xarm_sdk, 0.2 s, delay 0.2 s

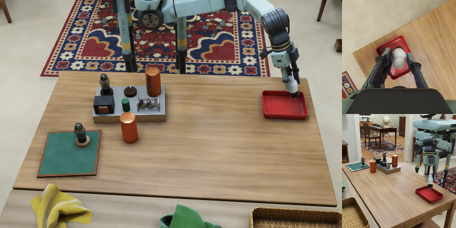R 687 489 139, 24 34 -91, 81 -58 0, 36. Base. Camera 1691 27 1081, -69 2 -73, 6 100 -3
arm.set_servo_cartesian([686.6, 488.6, 138.7, -180.0, -24.5, 54.5])
arm.set_gripper_position(255)
base.move(0.0, 0.0, 0.0)

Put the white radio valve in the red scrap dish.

arm.set_servo_cartesian([690.2, 499.1, 112.5, -180.0, -25.0, 54.7])
arm.set_gripper_position(183)
base.move(-0.2, 0.1, 0.0)
